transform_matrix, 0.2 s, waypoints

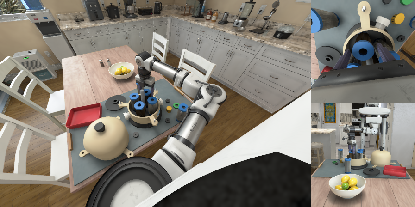R 729 -214 176, 0 0 -100, -80 -60 0, 79. Base. Head -27 49. Camera 240 -35 652, 58 -30 -75, -45 -89 0
matrix: 0.598 -0.801 0.005 0.729 -0.801 -0.598 -0.003 -0.214 0.005 -0.002 -1.000 0.176; gripper: 0.079
base: 0.000 0.000 0.000
head: -0.471 0.855

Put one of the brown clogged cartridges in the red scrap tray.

matrix: 0.599 -0.801 0.006 0.729 -0.801 -0.599 -0.003 -0.214 0.007 -0.003 -1.000 0.170
head: -0.469 0.855
